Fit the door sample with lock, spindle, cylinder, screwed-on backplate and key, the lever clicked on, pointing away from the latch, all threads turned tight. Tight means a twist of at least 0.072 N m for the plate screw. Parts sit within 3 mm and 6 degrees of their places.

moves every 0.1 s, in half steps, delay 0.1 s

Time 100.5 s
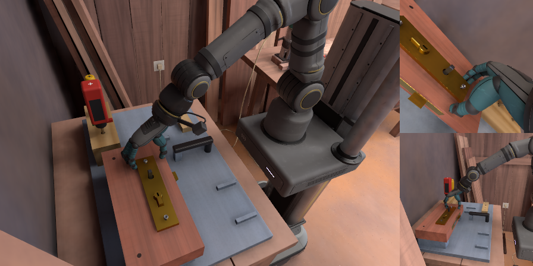C544 R478616345500600500409500459055t513506604i520573605m505573605e561535394

Re489500522
Ri500499500e489502522
Re486502526
Re487504524
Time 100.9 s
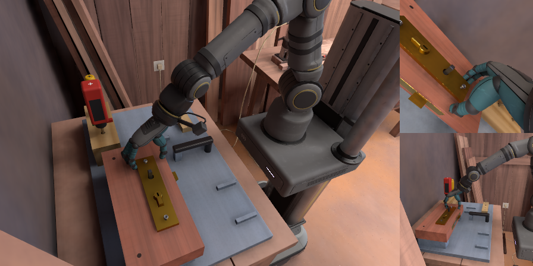C544 R478616345500600500409500459055t513506604i520573605m505573605e559535397

R500494502500500502500t500498501i500501501m500502501e489502524
R495472503499498504500t500492500i500508500m500508500e502500521
R493448505499494506500t500487500i500514500m500514500
R491440514501480516500t500486498m500515499
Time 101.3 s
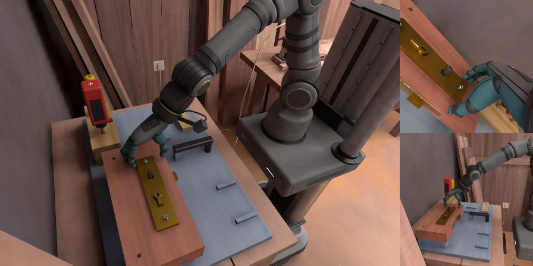C544 R477613345498600500409499458063t513502605i520577606m505577606e558536401

R490448527502464529500t500490499
R488462536505458536500i500503499
R486472538506458536500m500501500
R486476538511460535500
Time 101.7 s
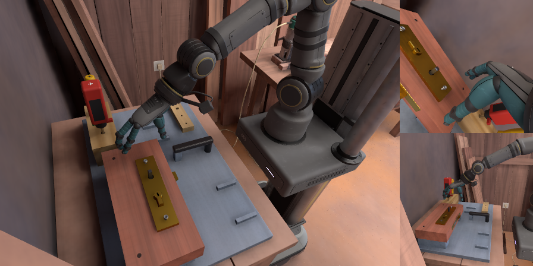C544 R475604349481598499421485440081t513489603i520587605m505590605e566534403

R487474540512456537500
R487470542515454542500
R486470544515452542500
R484472544518454541500
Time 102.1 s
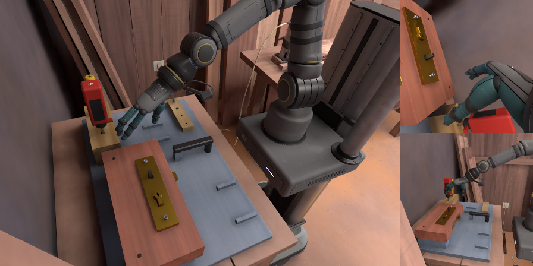C544 R472599356458591499446474420081t513489603i520589605m505590605e566535416

R484478544516454538500
R484480546516454538500
R482482545516454538500
R482484545516454538500
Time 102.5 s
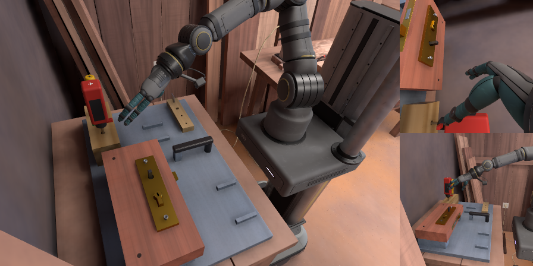C544 R469595364438578492478474406081t513489603i520589605m505590605e563545437

R480488545515456536500
R480490545513456536500
R479492542513458536500
R473494541514460538500
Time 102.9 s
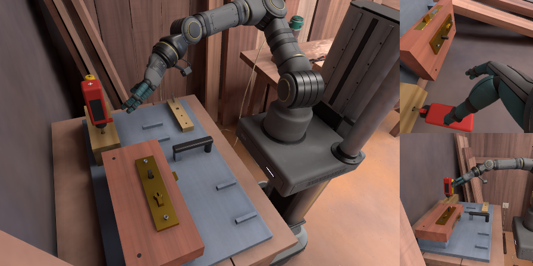C544 R465592372425563479511481402081t513489603i520589605m505590605e558565454

R465498538516462540500
R457506528514468538500
R450514512512476531500
R453516500508486520500
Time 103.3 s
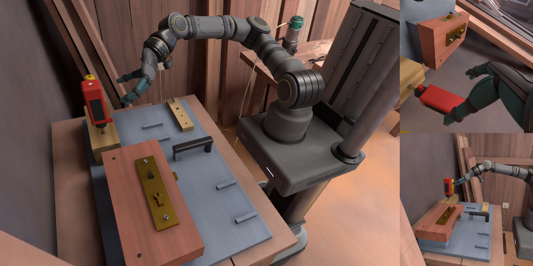C544 R459591378418547466536496407081t513489603i520589605m505590605e551583459

R470512498
hold
hold
hold
hold
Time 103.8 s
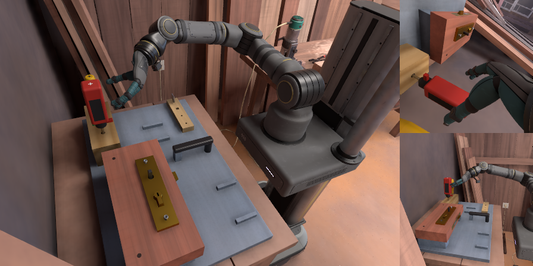C544 R454593378417542464540500408081t513489603i520589605m505590605e546588457

hold
R501500496
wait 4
Ri499501500
hold
Ri498500500m499500500
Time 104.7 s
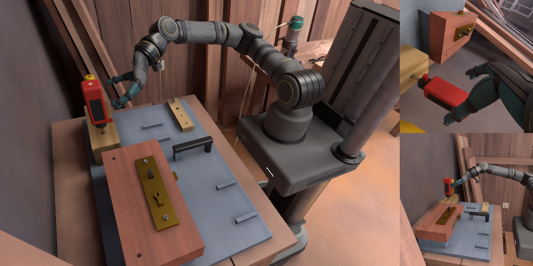C544 R454593377417542464540500408081t513489603i520589604m505590605e546588457

Ri498500500m498500500
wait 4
R487506495t500507501i500498500m500497500
R473514490t500512501i500493501m500492500
R464520486t500509501i500488501m500487500
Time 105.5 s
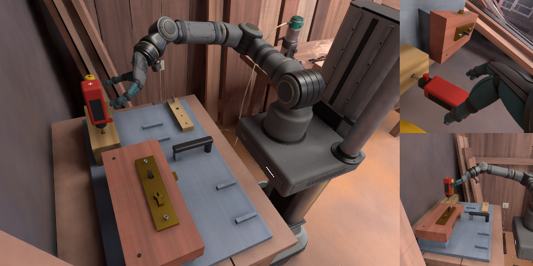C544 R453594377417542464540500408081t513492604i518587605m503588605e545588457

R465518484t500506500i500493500m500488500
R467516485t500505500i500495500m500495500
R468516487t500502500i500499500
R477510491t500511500i500493500m500497500
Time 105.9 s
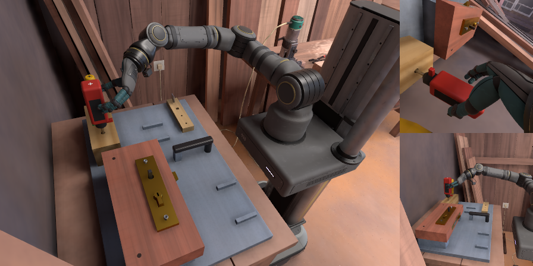C544 R446597374417542464540500408063t513502604i518578605m504577605e540589454

Rt500502500i500497500m500498500
Rt500508500i500495500m500497500
Rt500497500i500501500m500499500
R500500500
Rt500502500i500497500m500497500
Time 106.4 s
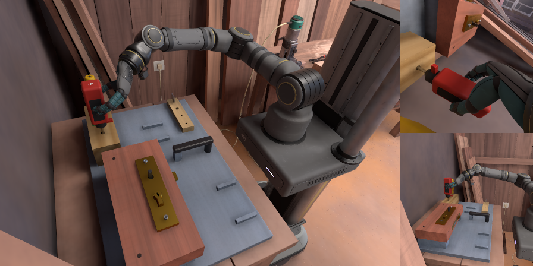C544 R444598373417542464540500408056t513506604i518574605m504574605e538590452

Rt500505500i500495500m500495500
Rt500505500m500495500
Rt500505500i500495500m500495500
Rt500504500i500495500m500495500
Rt500504500i500495500m500495500
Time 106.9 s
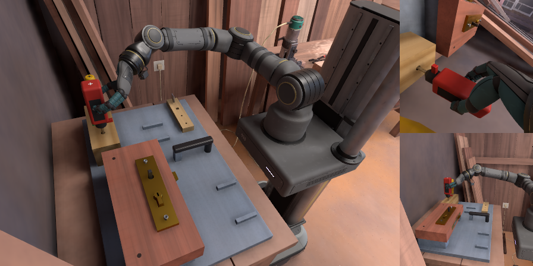C544 R444598373417542464540500408046t513510605i518569605m504569605e538590452

Rt500504500i500495500m500495500
Rt500499500i500495500m500495500
Rt500506500m500499500
Rt501521496i500488498m500495499
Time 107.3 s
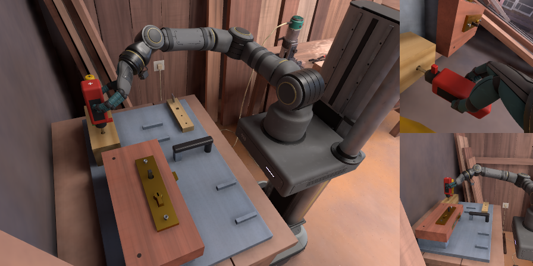C544 R444598373417542464540500408040t513512605i518564605m504564605e538590452

Rt503535489i500481495m500491497
Rt503537486i499477493m500488496
Rt504538485i499474491m500485495
hold
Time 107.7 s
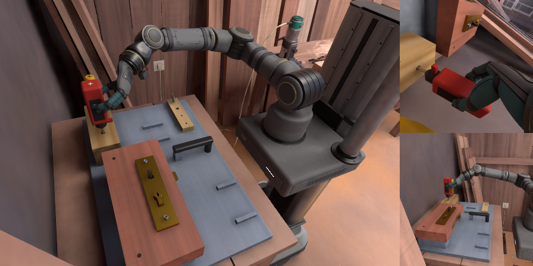C544 R444598373417542464540500408036t513515604i518564605m504564605e538590452

hold
hold
hold
Rt505537486
hold
hold
hold
Ri499475492
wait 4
R500474498
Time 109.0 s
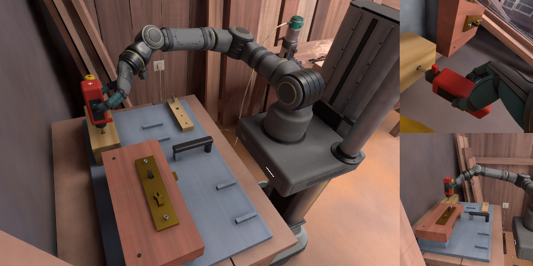C544 R444598373417542464540501408036t513515605i516563605m503564605e538590452

R500448498
R500424498
R502418498
R502416498
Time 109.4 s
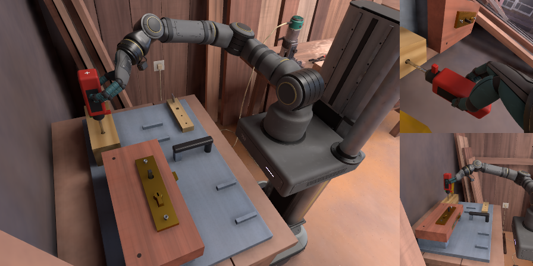C544 R444589373417543464540501408036t513515605i517563605m503563605e538586451

R507414495
R525418481
R545428463
R570446441
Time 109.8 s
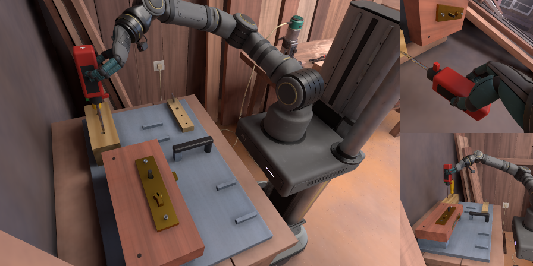C544 R447575371417542464540500408035t516515605i516563605m503562605e538578449

R583462430
R593478422500498500500
R593488420
R591498419
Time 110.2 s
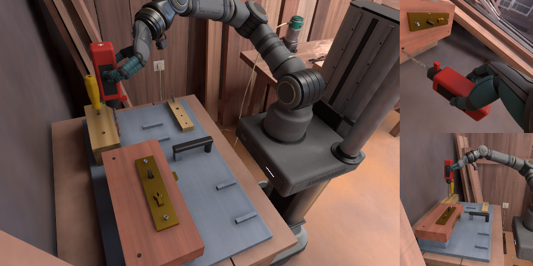C544 R462568359417542464540500408035t517515605i516563605m503562605e544570449

R584504422
R565516438
R542526456
R519522478
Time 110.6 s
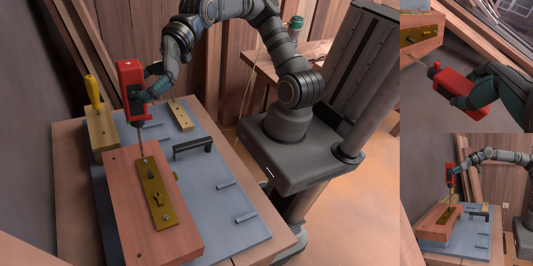C544 R476570346417542464540500408035t517515605i516563605m503562605e550561447

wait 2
R500498500
hold
R500498500502500500500
R498496498514498503500
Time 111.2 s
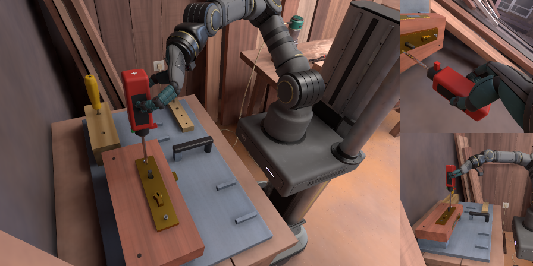C544 R478572344417542463541500409035t517515605i516563605m503562605e551559447

R499494496525496507500
hold
R500496498512500503500
hold
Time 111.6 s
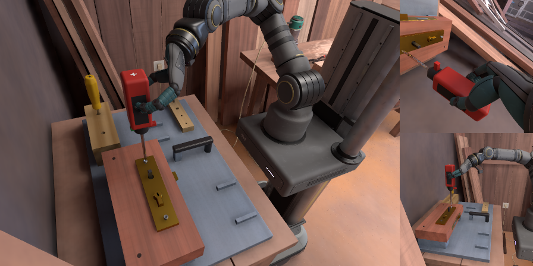C544 R477572343416543467542511410035t517515605i516563605m503562605e551557444

hold
hold
R500500502500498500500
R499502504
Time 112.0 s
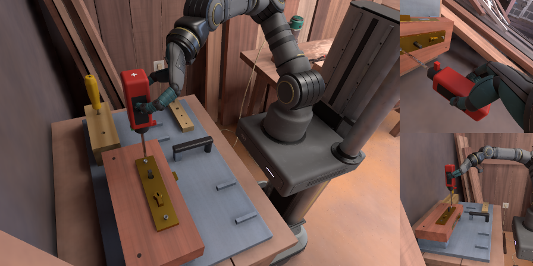C544 R478571343416544468542513410035t517515605i516563605m503562605e551556443

R497504503
R500506502
R500508500
R500508500
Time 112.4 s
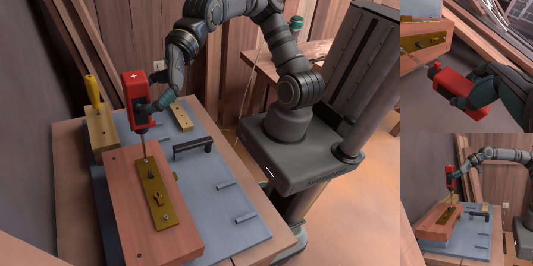C544 R477573344417544467542513410035t517515605i516563605m503562605e551557444

R500510500
R500510500
R500512500
R498514500
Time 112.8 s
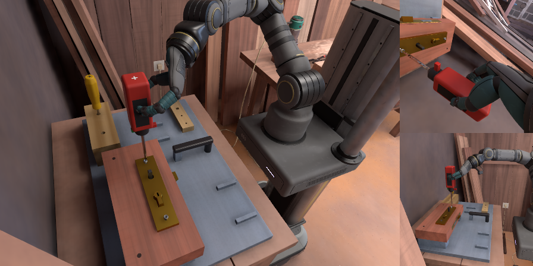C544 R478574344416543467542513410035t516515605i515563605m502562605e551557444

hold
R496514501
hold
hold
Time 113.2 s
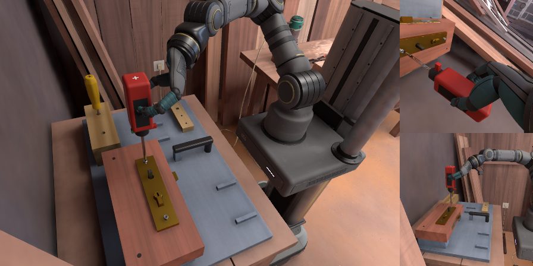C544 R478574344416543466542512410035t515515605i515563605m502562605e551557444

hold
R496512499
hold
hold
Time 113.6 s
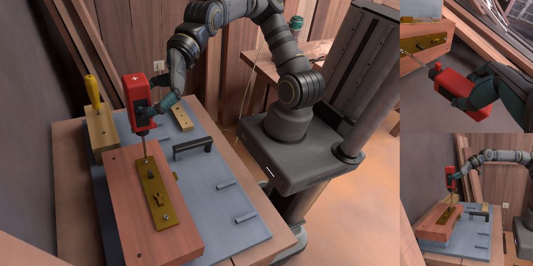C544 R478574344416543466542512410035t515515605i515563605m502562605e551557444

hold
hold
hold
hold
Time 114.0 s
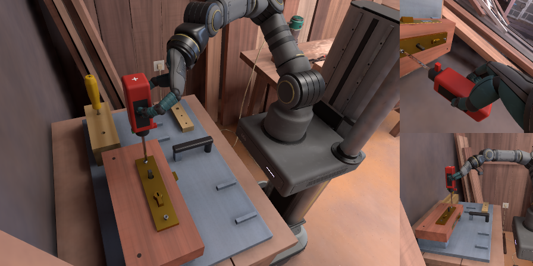C544 R478574343416543466542512410035t515515605i515563605m502562605e551557444

R496512501
hold
hold
hold
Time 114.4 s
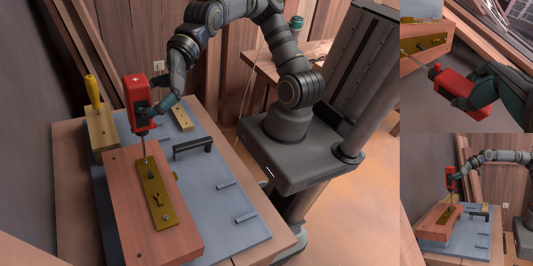C544 R478574344416543466542512410035t514515605i515563605m502562605e551557444

hold
hold
hold
hold
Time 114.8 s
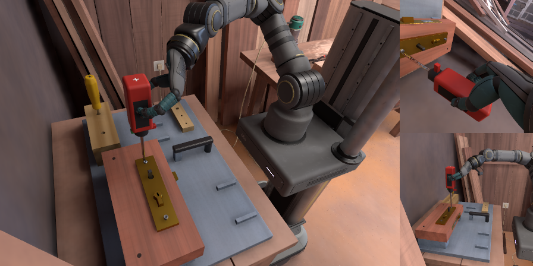C544 R478575344416543466542512410035t515515605i515563605m502562605e551557444

hold
hold
hold
hold
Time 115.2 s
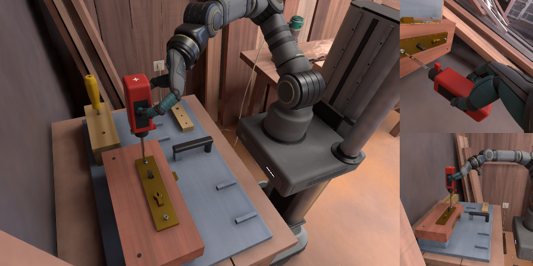C544 R478575344416543466542512410035t515515605i515563605m502562605e551557444

R496510499
hold
hold
R498510502
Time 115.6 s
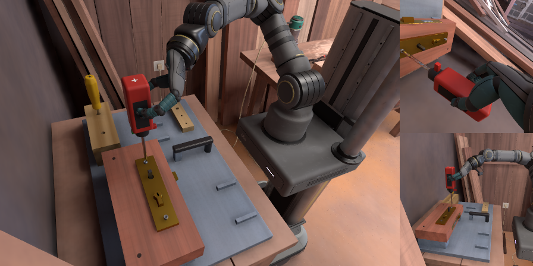C544 R478575343416543467542512410035t515515605i515563605m502562605e551557444

hold
hold
hold
hold
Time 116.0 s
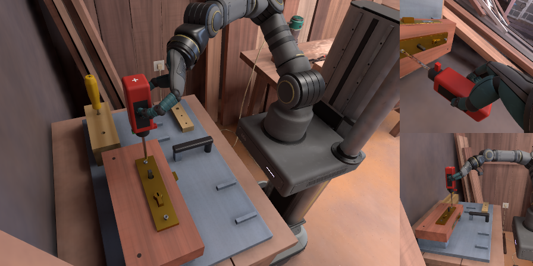C544 R478575344416543467542512410035t515515605i515563605m502562605e551557444

R496512499
hold
hold
hold
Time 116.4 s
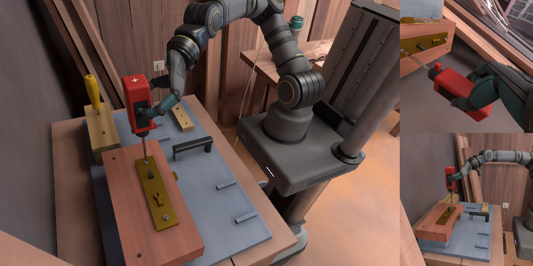C544 R478575343416543466542512410035t515515605i515563605m502562605e551557444

hold
hold
hold
hold
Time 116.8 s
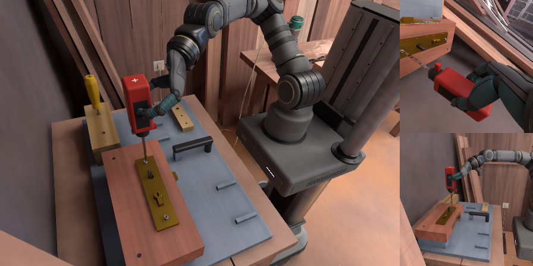C544 R478575343416543466542512410035t515515605i515563605m502562605e551557444

hold
hold
hold
hold
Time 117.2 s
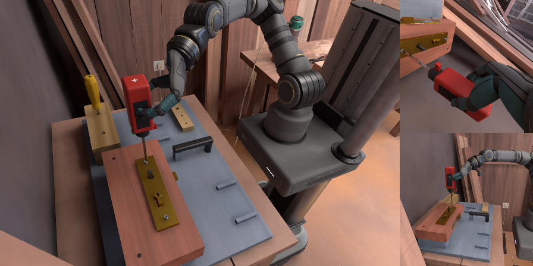C544 R478575343416543466542512410035t515515605i515563605m502562605e551557444

hold
hold
hold
hold
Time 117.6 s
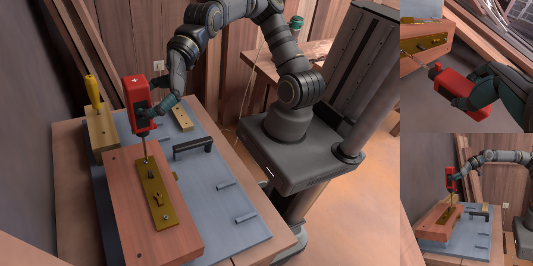C544 R478575343416543466542512410035t515515605i515563605m502562605e551557444

hold
R496512501
R496514501
hold
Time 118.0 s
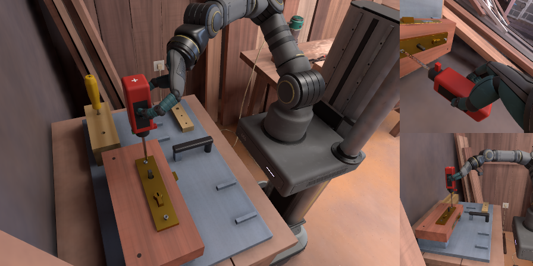C544 R478575343416543466542512410035t515515605i515563605m502562605e551557444

hold
hold
R496514499
hold
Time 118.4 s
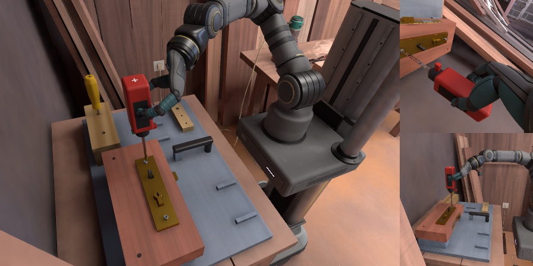C544 R478575344416543466542512410035t514515605i515563605m502562605e551557444

hold
hold
hold
hold
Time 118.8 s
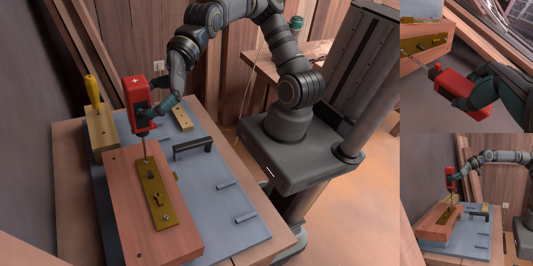C544 R478575343416543466542512410036t514515605i515563605m502562605e551557444

hold
hold
hold
hold
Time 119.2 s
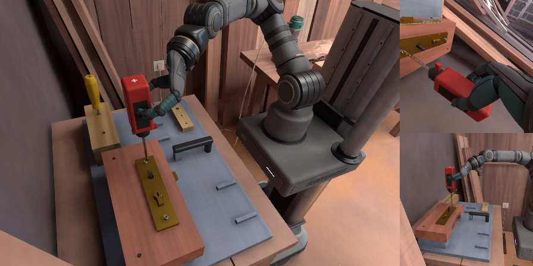C544 R478575343416543466542512410035t514515605i515563605m502562605e551557444

hold
hold
hold
hold
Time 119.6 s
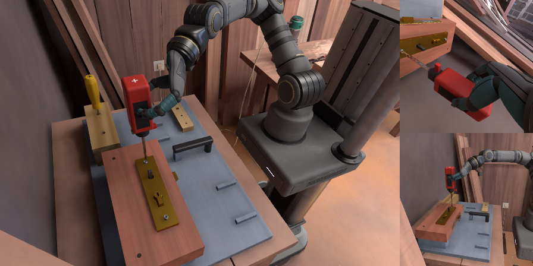C544 R478575343416543466542512410036t514515605i515563605m502562605e551557444

hold
hold
hold
hold
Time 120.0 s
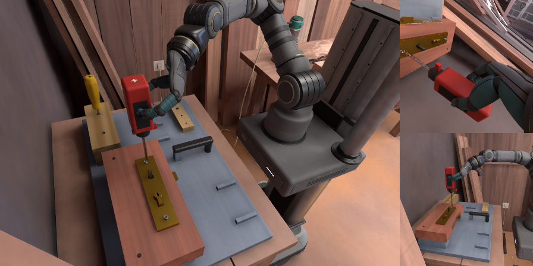C544 R478575343416543466542512410036t514515605i515563605m502562605e551557444

hold
hold
hold
hold
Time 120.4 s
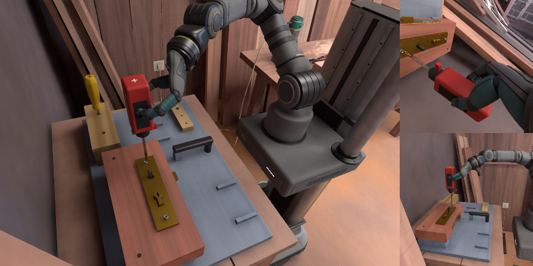C544 R478575343416543466542512410035t514515605i515563605m502562605e551557444

hold
hold
hold
hold
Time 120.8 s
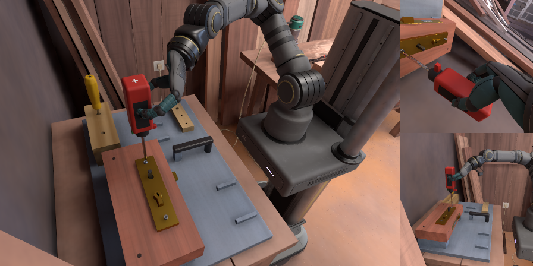C544 R478575343416543466542512410036t514515605i515563605m502562605e551557444

hold
hold
hold
R496510501502504498500
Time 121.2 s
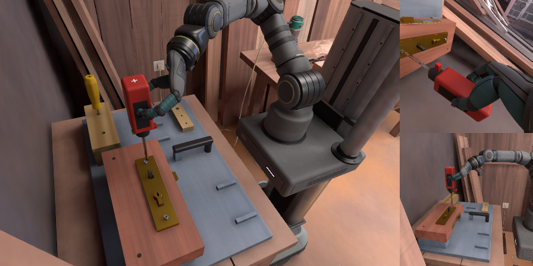C544 R478576343416544467542512410036t514515605i515563605m502562605e551557444

R496500499502506500500
R498496502502496500500
R497494503500482500500
R497494505500478500500
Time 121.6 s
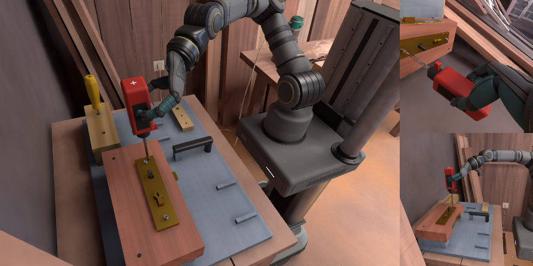C544 R478575343416544467543513410035t516515605i516563605m503562605e551556444

R497494503500482500500
R500492500
R500488500
hold
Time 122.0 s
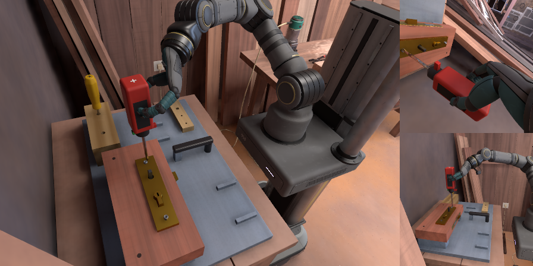C544 R477574344420544458551513415035t517515605i516563605m503562605e546563446

hold
hold
R500498498500506500500
R500498498500512498500
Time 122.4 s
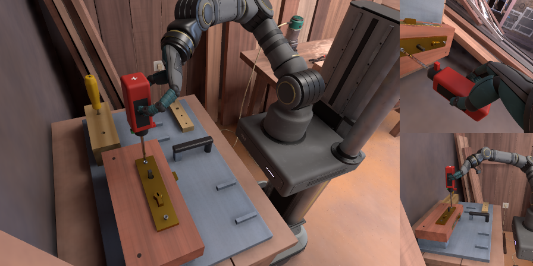C544 R477574344420544459551513415035t517515605i516563605m503562605e546563446

R500500498500514498500
R500504498
R500506500500504500500
R500506500
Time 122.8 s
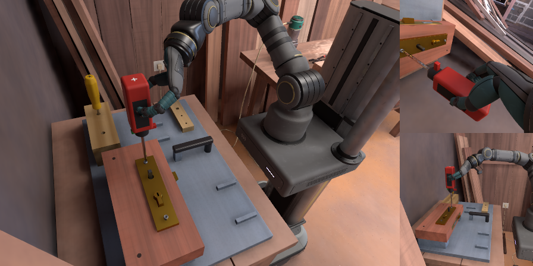C544 R477574343418545464545513412035t517515605i516563605m503562605e548559445

hold
hold
hold
R498498500
R498494502
